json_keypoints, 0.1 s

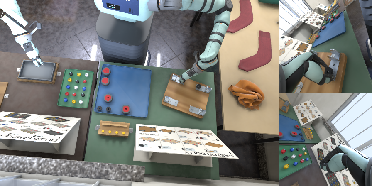R 468 -299 219, 14 10 -98, 81 57 18, 0, tips 12 34 104, 18 42 105, 4 41 105. L 294 418 40, -1 0 -100, -75 66 0, 11, tips 13 -23 104, 13 -57 105, 5 -37 60. Base. Camera 794 206 1065, -33 -2 -94, -22 97 6
{"right": {"points": [451.0, -311.3, 337.5, 460.3, -305.0, 217.6, 476.4, -293.7, 221.1], "thumb": [12.4, 33.9, 104.4], "index": [17.8, 41.8, 105.4], "middle": [3.5, 41.0, 104.9]}, "left": {"points": [294.7, 418.7, 159.8, 282.3, 428.9, 39.8, 305.8, 408.0, 39.8], "thumb": [13.1, -22.6, 104.1], "index": [13.0, -56.6, 105.1], "middle": [4.8, -36.7, 60.3]}, "base": [0.0, 0.0, 0.000]}

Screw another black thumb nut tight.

{"right": {"points": [452.3, -310.7, 337.1, 461.5, -304.4, 217.2, 477.6, -293.1, 220.7], "thumb": [12.8, 37.7, 103.2], "index": [17.5, 39.2, 104.8], "middle": [3.6, 40.4, 104.6]}, "left": {"points": [295.8, 418.6, 159.4, 291.0, 427.8, 39.4, 299.0, 409.4, 39.3], "thumb": [13.8, -26.7, 102.8], "index": [13.7, -49.9, 103.6], "middle": [5.8, -36.7, 57.3]}, "base": [-0.1, 0.0, 0.000]}
